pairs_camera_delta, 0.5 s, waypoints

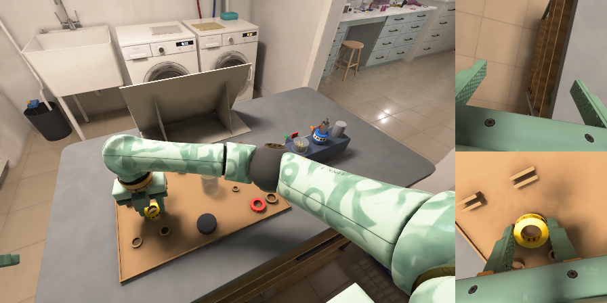R -203 155 544, 0 72 69, 97 -16 17, 41. L -493 240 394, -18 38 91, 91 -29 30, 110. Base. Head -25 44. Camera 526, 0 -72 -70

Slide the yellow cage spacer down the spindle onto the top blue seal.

R: position x=+56 y=-72 z=-34 rotation rx=-0.2 ry=+1.8 rz=+1.4 grip=-8 | L: position x=+0 y=+0 z=+0 | base forward=+0 left=+0 turn_left=+0.0
